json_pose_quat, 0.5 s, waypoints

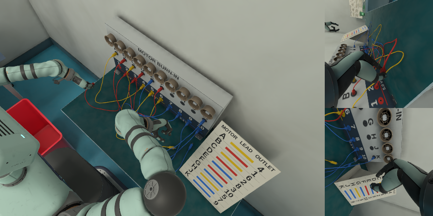R 464 -211 304, -2 -58 -82, 100 -3 1, 12, tips 13 22 104, 13 57 105, 6 36 62. L 472 329 100, 58 0 -82, 0 100 0, 3, tips 14 -28 104, 14 -49 105, 6 -38 52. Base. Camera 234 -354 1075, 36 27 -89, 66 -75 4
{"right": {"position": [0.464, -0.211, 0.304], "rotation": [0.212, 0.686, 0.662, -0.216], "gripper": 0.012, "thumb": [0.013, 0.022, 0.104], "index": [0.013, 0.057, 0.105], "middle": [0.006, 0.036, 0.062]}, "left": {"position": [0.472, 0.329, 0.100], "rotation": [0.303, 0.001, 0.953, -0.002], "gripper": 0.003, "thumb": [0.014, -0.028, 0.104], "index": [0.014, -0.049, 0.105], "middle": [0.006, -0.038, 0.052]}, "base": [0.000, 0.000, 0.000]}

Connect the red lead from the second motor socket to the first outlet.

{"right": {"position": [0.465, -0.218, 0.302], "rotation": [0.210, 0.686, 0.663, -0.214], "thumb": [0.012, 0.022, 0.104], "middle": [0.006, 0.037, 0.062]}, "left": {"position": [0.472, 0.323, 0.102], "rotation": [0.303, 0.002, 0.953, 0.000], "gripper": 0.000, "thumb": [0.014, -0.037, 0.101], "index": [0.014, -0.040, 0.103], "middle": [0.006, -0.038, 0.053]}, "base": [0.000, 0.038, -0.001]}
